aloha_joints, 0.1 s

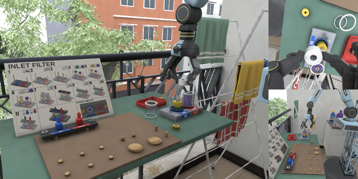R joints -4 27 4 124 -4 30 -8, 584 69 193, 0 0 -100, 95 32 0, 35, tips 0 -30 176, 30 94 177, 0 28 178, -30 95 176. Torso joints 586. Base. Camera -64 698 386, 83 -48 -27, -50 -87 2
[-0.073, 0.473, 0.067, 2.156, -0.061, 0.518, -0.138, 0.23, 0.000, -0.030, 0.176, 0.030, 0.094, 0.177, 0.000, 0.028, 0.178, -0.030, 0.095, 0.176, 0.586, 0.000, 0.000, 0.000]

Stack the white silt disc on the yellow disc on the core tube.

[-0.076, 0.506, 0.031, 2.077, -0.033, 0.564, -0.062, 0.13, 0.000, -0.019, 0.173, 0.030, 0.094, 0.177, 0.000, 0.010, 0.172, -0.030, 0.095, 0.177, 0.586, 0.000, 0.000, 0.000]
